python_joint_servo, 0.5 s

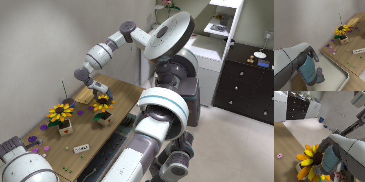R joints 108 41 -115 106 -63 91 49, 503 -187 227, -1 1 -100, -99 -17 0, 66, tips 21 15 153, 34 101 155, 9 101 155. L joints 110 85 -101 112 91 -50 -3, 602 439 352, 0 0 -100, -87 49 0, 14, tips 24 -34 133, 26 -82 135, 9 -54 93. Torso joints 544. Base. Camera -88 828 1271, 24 -73 -64, -95 -31 0
right.servo_j([1.877, 0.717, -2.010, 1.850, -1.091, 1.591, 0.854])
right.gripper.move(0.066)
right.move_thumb(0.021, 0.015, 0.153)
right.move_index(0.034, 0.101, 0.155)
right.move_middle(0.009, 0.101, 0.155)
left.servo_j([1.914, 1.478, -1.754, 1.957, 1.584, -0.871, -0.045])
left.gripper.move(0.014)
left.move_thumb(0.024, -0.034, 0.133)
left.move_index(0.026, -0.082, 0.135)
left.move_middle(0.009, -0.054, 0.093)
torso.move(0.544)
base.move(0.000, 0.000, 0.000)

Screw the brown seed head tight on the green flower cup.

right.servo_j([1.939, 0.601, -2.091, 2.030, -1.505, 1.768, 0.220])
right.move_thumb(0.022, 0.014, 0.153)
left.servo_j([1.915, 1.478, -1.754, 1.959, 1.584, -0.871, -0.044])
